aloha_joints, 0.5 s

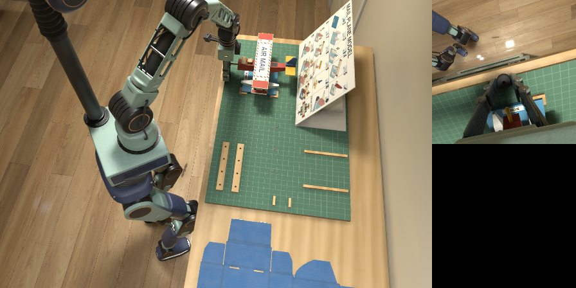R joints -10 36 19 107 -17 40 72, 462 204 896, 0 0 -100, 54 84 0, 35. Torso joints 378. Base. Camera -19 -759 2176, 20 46 -87, 91 -42 -1
[-0.180, 0.630, 0.330, 1.867, -0.299, 0.690, 1.259, 0.25, 0.378, 0.000, 0.000, 0.000]

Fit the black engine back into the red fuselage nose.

[-0.214, 0.587, 0.335, 1.910, -0.293, 0.684, 1.296, 0.18, 0.378, 0.000, 0.000, 0.000]
